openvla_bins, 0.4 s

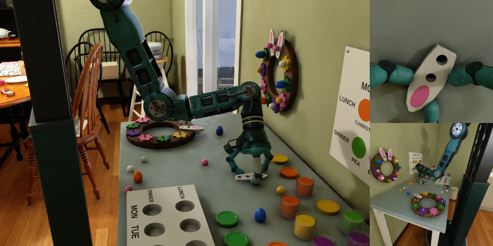R 195 161 1001, 2 93 37, -5 -37 93, 44, tips 0 -31 137, 25 15 135, -25 15 136. Base. Camera 521, -2 -93 -37

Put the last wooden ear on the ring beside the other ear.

128 125 127 128 128 128 68 128 128 128 128 128 128 128 128 128 128 128 128
